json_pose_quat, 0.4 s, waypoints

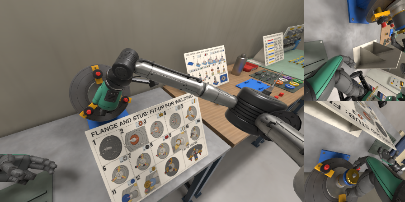R 526 82 251, 84 33 -43, -53 35 -78, 74, tips 14 3 124, 24 91 126, 6 92 126, -10 40 64, -21 39 58. L 324 276 163, -48 -88 7, -46 31 83, 75, tips 15 -2 124, 23 -92 126, 6 -91 125, -10 -40 66, -22 -39 60. Base. Head -10 36. Camera 103 -14 548, 77 -14 -62, -17 -99 1
{"right": {"position": [0.526, 0.082, 0.251], "rotation": [0.506, -0.545, 0.646, -0.174], "gripper": 0.074, "thumb": [0.014, 0.003, 0.124], "index": [0.024, 0.091, 0.126], "middle": [0.006, 0.092, 0.126], "ring": [-0.010, 0.040, 0.064], "little": [-0.021, 0.039, 0.058]}, "left": {"position": [0.324, 0.276, 0.163], "rotation": [0.729, 0.586, -0.352, 0.031], "gripper": 0.075, "thumb": [0.015, -0.002, 0.124], "index": [0.023, -0.092, 0.126], "middle": [0.006, -0.091, 0.125], "ring": [-0.010, -0.040, 0.066], "little": [-0.022, -0.039, 0.060]}, "base": [0.000, 0.000, 0.000], "head": [-0.168, 0.629]}

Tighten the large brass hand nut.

{"right": {"position": [0.504, 0.070, 0.271], "rotation": [0.508, -0.546, 0.642, -0.175], "gripper": 0.073, "index": [0.024, 0.090, 0.126], "middle": [0.007, 0.090, 0.126], "ring": [-0.010, 0.040, 0.066], "little": [-0.021, 0.040, 0.059]}, "left": {"position": [0.323, 0.276, 0.164], "index": [0.024, -0.092, 0.126], "middle": [0.006, -0.092, 0.125], "little": [-0.021, -0.039, 0.059]}}
